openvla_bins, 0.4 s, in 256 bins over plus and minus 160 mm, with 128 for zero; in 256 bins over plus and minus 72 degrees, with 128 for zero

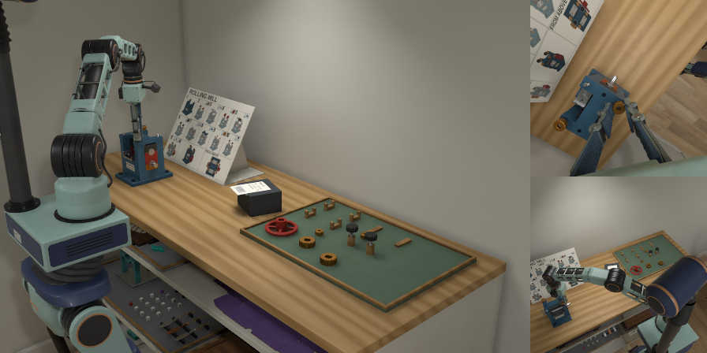R -446 -151 2180, 1 93 36, 0 36 -93, 24. Base. Camera 830, -1 -93 -36

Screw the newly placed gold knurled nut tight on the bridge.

128 128 128 129 208 159 25 128 128 128
